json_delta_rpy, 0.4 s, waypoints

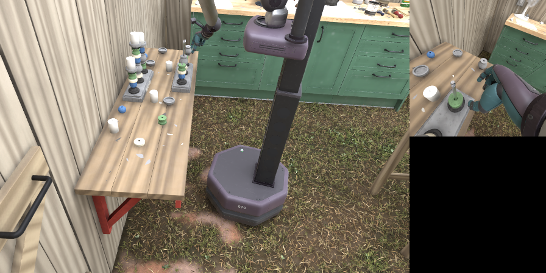R 476 -217 925, 38 15 -91, 37 -93 0, 36, tips 15 11 124, 15 82 125, 6 43 74, -10 40 66, -21 39 60. Base. Camera 32 1362 1625, 16 -75 -64, -97 -25 6

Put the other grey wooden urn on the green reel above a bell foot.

{"arm": {"position": {"x": 58.1, "y": -166.7, "z": -28.7}, "rotation": {"roll": -0.2, "pitch": 0.2, "yaw": -2.8}, "thumb": {"thumb_x": -0.1, "thumb_y": -0.2, "thumb_z": 0.0}, "index": {"index_x": -0.1, "index_y": 0.0, "index_z": 0.0}, "middle": {"middle_x": 0.0, "middle_y": 0.0, "middle_z": 0.1}, "ring": {"ring_x": -0.1, "ring_y": 0.0, "ring_z": -0.5}, "little": {"little_x": 0.3, "little_y": 0.1, "little_z": 0.1}}}
